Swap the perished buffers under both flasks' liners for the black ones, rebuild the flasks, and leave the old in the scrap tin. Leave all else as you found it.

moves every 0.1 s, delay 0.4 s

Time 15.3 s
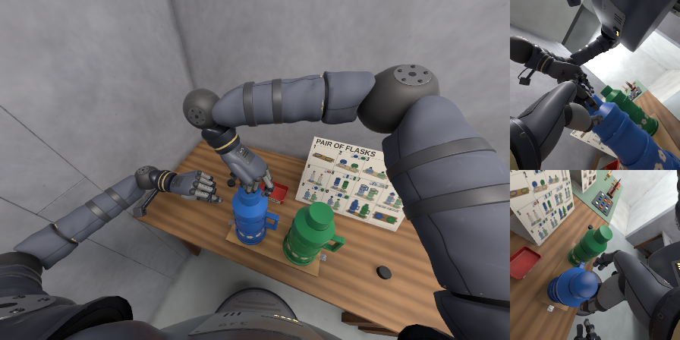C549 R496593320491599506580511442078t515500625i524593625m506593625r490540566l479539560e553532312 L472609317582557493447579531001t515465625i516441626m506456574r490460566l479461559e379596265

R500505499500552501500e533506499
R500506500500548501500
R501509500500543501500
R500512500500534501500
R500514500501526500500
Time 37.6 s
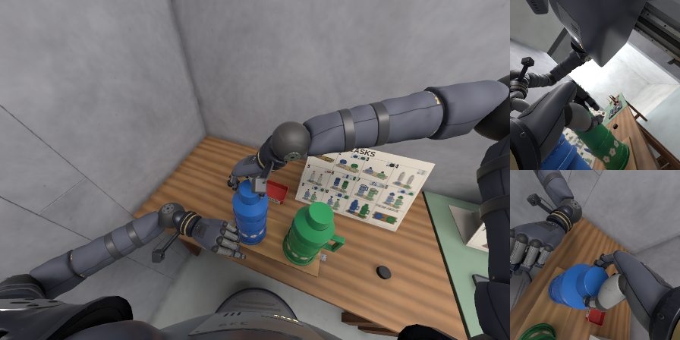C549 R496602320509600496411510545056t515512624i524582626m506583625r490543556l478541551e590528304 L489621283579558479453579540002t515465625i516441626m506456574r490460566l479461559e382603257

R502502501t500499500i500501500m500501500
R502501501500502500500t500498500i500503500m500503500
R501501500500513500500t499497500i500504500m500504500
R501500500499527499500t499494500i499505500m500505500r500499502l500499501
R500499499500540499500t500496500m500502500r500497503l501498505e489513509
R500498500500549500500i499501500r500498506l500499504e483518512
R500499501500555500500r500499504l500499503
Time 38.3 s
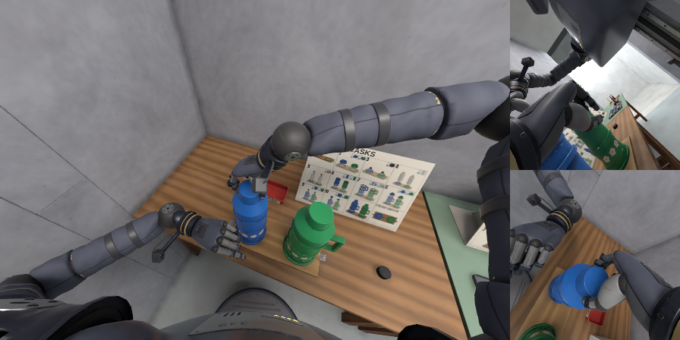C549 R496602320509599496412510546060t515509624i525585626m506585625r490543556l478541551e591528304 L489621283579558479453579540002t515465625i516441626m506456574r490460566l479461559e382603256

R500499501501558500500l500500502
R500500500501559499500r500500502
R500500499500559499500l501500502e453496508
R500500499500559499500r500500502
R501500499500559499500r500500502l500500502e460499503
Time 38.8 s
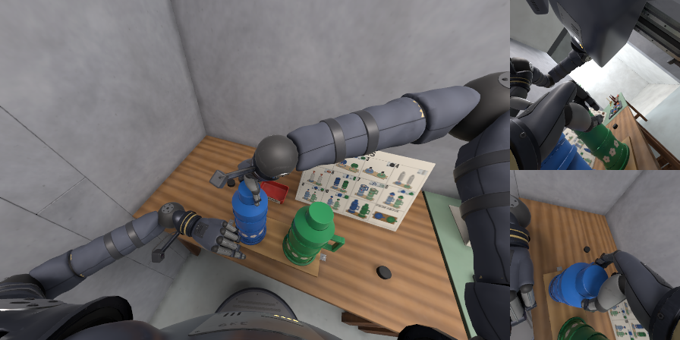C549 R496602320502599489479511597069t515505624i524589626m506589625r490540561l478539555e577530309 L489621282579558479453579539002t515465625i516441626m506456574r490460566l479461559e381603256

R501500499499559500500r500500502l500500502
R500500499499559500500r500500502e479521505
R500500498499559499500
R501501499500559499500
R500500499500559500500
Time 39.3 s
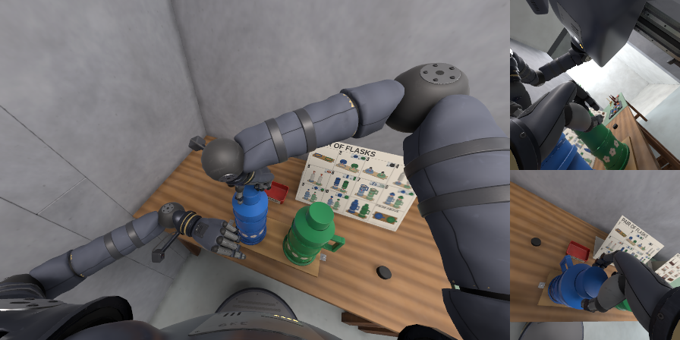C549 R497602320492599493570510571069t515505624i523589626m506588625r490540564l479539558e559530312 L489621283579558479453579540002t515465625i516441626m506456574r490460566l479461559e382603256

R500500498500558500500
R500500499500558500500e511506501
R500500500500559500500e518500500
R500500500500559500500
R500500500500558501500
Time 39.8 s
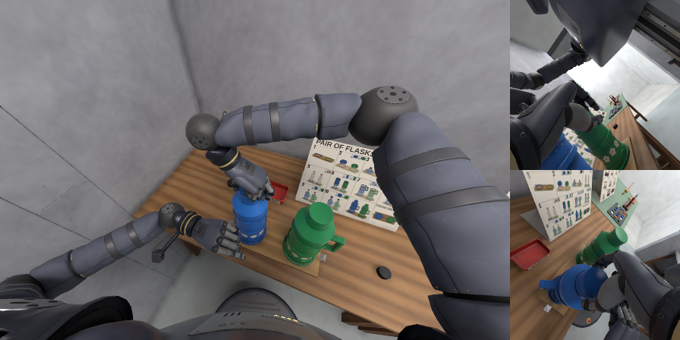C549 R496602319490599503594510468069t515505624i523589626m506588625r490540566l479539559e552539314 L489621282579558479453579540002t515465625i516441626m506456574r490460566l479461559e382603256

R500500500500558501500e540506497
R500500500500558501500
R500500500500551500500
R500499500501540500500
R500500500501524501500
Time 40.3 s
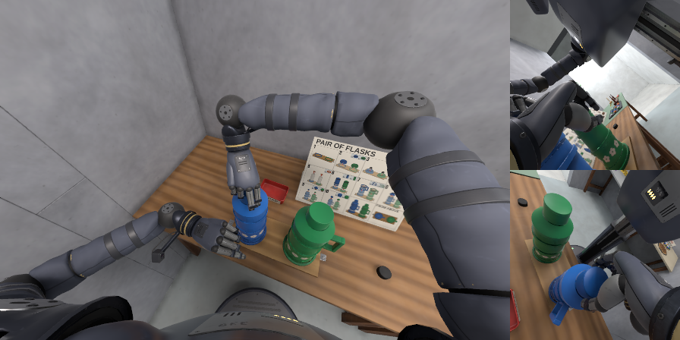C549 R496602320500599510503510401069t515505624i523589626m506588625r490540566l479539559e566542313 L489621283579558479453579540002t515465625i516441626m506456574r490460566l479461559e382603256

R500500500500509501500
hold
hold
Rt500503500i500499500m500498500
Rt500511500i500490500m500489500
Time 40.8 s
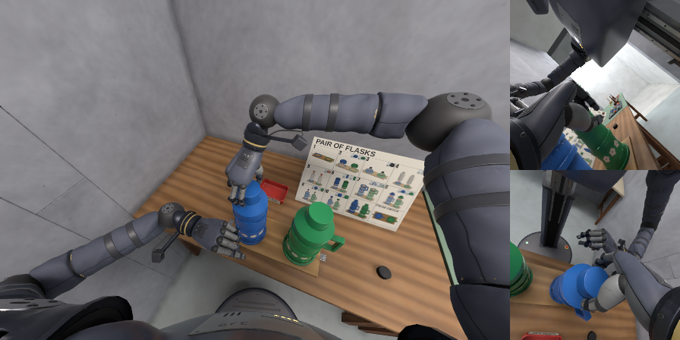C549 R496602320507599508437511423069t515505624i523589626m506588625r490540566l479539559e579540311 L489621283579558479453579540002t515465625i516441626m506456574r490460566l479461559e381603257

Rt500512500i500489500m500488500
R500500500500498500500t500511500i500489500m500496500
R500501500500486500500t500507500i500499500m500497499
R501502500501472500500t501520497i499494499m500491497r500500498l500500498
R501504500501458500500t502533493i499487498m500484496r500500497l501500497
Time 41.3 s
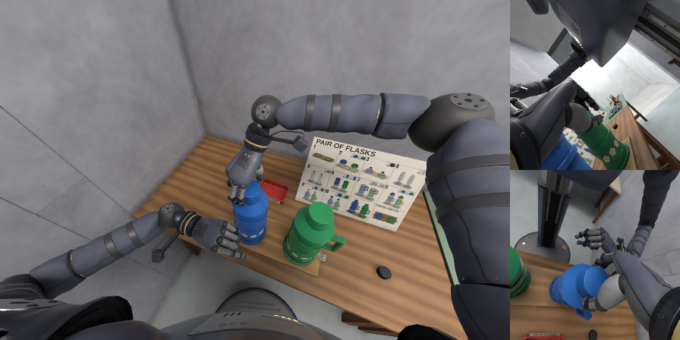C549 R496602320507599508437510423058t515510624i524583626m506584626r490540566l479539559e579540311 L489621283579558479453579540002t515465625i516441626m506456574r490460566l479461559e381603256

R501504500500448499500t502534492i499484498m500482496r500500497
R501504500500442499500t502535492i499482498m500480496r500500497l501501497
R501504500500441499500r500500497
R501503500500441499500r500500497l500500498
R501503500500441499500t501536491m500482496r500500497l500500498
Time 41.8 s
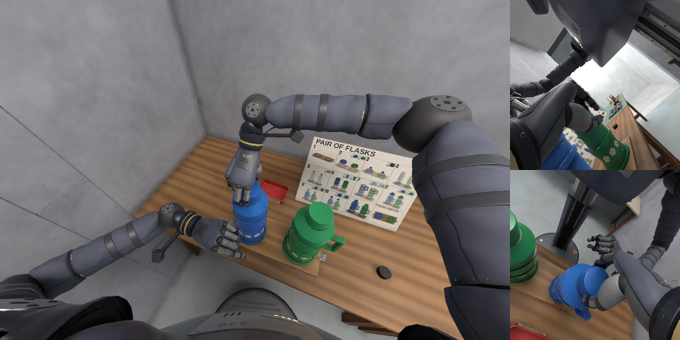C549 R496602320503599510470511405055t516512624i524583625m506583625r490540564l479539558e571542313 L489621283579558479453579540002t515465625i516441626m506456574r490460566l479461559e381603256

R501504500500441499500
R501504500500441500500r500501498l500501498
R501503500500442500500e496488498
R501503500501442500500
R500504500501441500500t500536491r499501499l500501499
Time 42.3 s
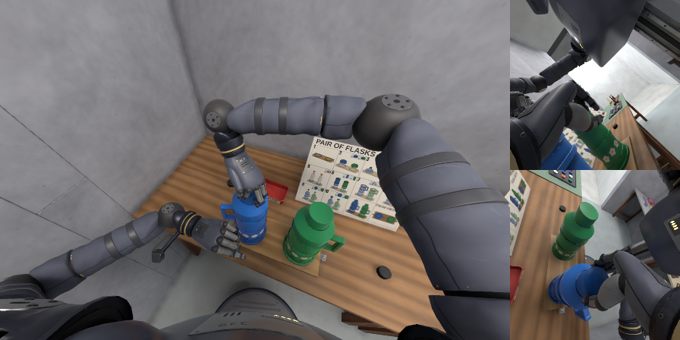C549 R496602320492599506577511437055t516512625i524581625m506582625r491540559l479540553e553541314 L489621283579558479453579540002t515465625i516441626m506456574r490460566l479461559e382603257

R500504500500441500500e512475495
R501503500500441500500e520474494
R501503500500441500500r500501499
R501503500500441500500e537500497
R501503499500441500500
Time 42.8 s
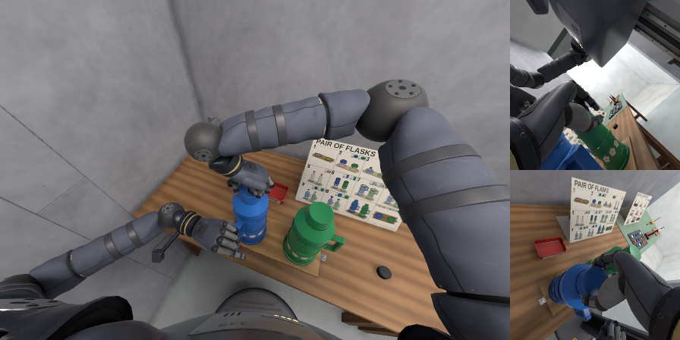C549 R496602320490599496591511539055t516512624i524581625m506582625r490541557l478542552e555532313 L489621283579557479453579540002t515465625i516441626m506456574r490460566l479461559e382603257

R501502499499441500500
R501501499499442500500
R501501499500450500500
R501500499500461501500
R501500499500471501500
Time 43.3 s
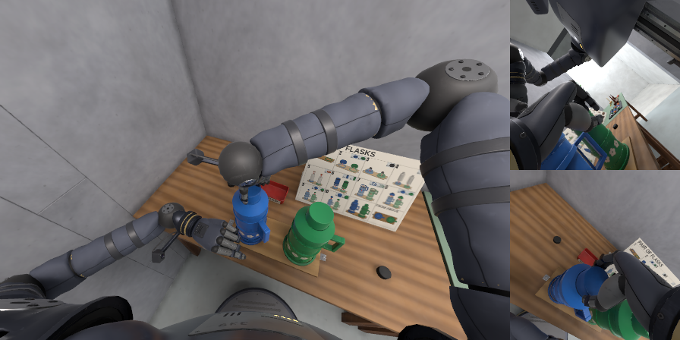C549 R496602320498599490518510598055t516512624i524581625m506582625r490542556l478542551e570529311 L489621283579557479453579540002t515465625i516441626m506456574r490460566l479461559e382603257

R500499499500478501500
R500498499499482501500
R500498499499483500500
R500497500500484500500
R500496500500484500500
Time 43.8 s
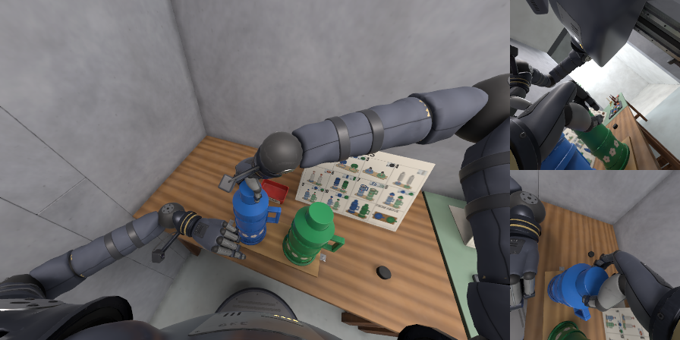C549 R496601320507599493437510577055t516512624i524582626m506582625r490542556l478542551e588532306 L489621282579558479453579539002t515465625i516441626m506456574r490460566l479461559e381603256

R500496499500485500500
R500494499500487500500e502498498
R500487499499492500500e502492497
R500481499
R500484500
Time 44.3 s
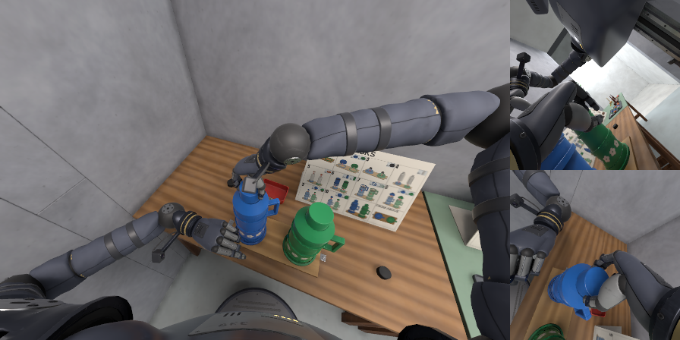C549 R496601320509599495418510556055t515512624i524582626m506583625r490542556l478542551e591533304 L489621282579558479453579539002t515465625i516441626m506456574r490460566l479461559e382603256

hold
hold
R500499500
hold
hold
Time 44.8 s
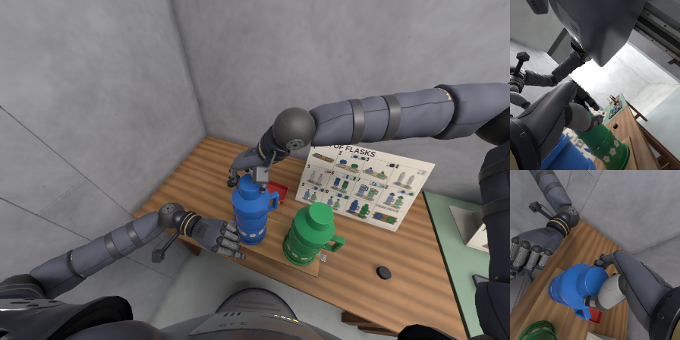C549 R497595320509599495411511545055t514512624i524582626m506583626r490542556l478542551e593530303 L489621283579558479453579540002t515465625i516441626m506456574r490460566l479461559e382603256

R500493499501502500500
R500486499501505500500
R500479500500509500500
R500474500500512499500
R499466499500515499500t503536491i498483497m500481495r500501499
